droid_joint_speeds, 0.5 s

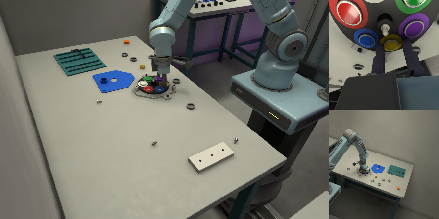R joints 26 38 5 113 -15 40 2, 479 -170 32, -8 5 -100, -50 -87 0, 30. Torso joints 530. Base. Camera 924 502 543, -44 -65 -62, -85 52 6

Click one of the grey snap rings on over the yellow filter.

[0.00, -0.04, 0.00, 0.01, 0.00, 0.03, -0.01, 0.58, 0.000, 0.000, 0.000, 0.000]
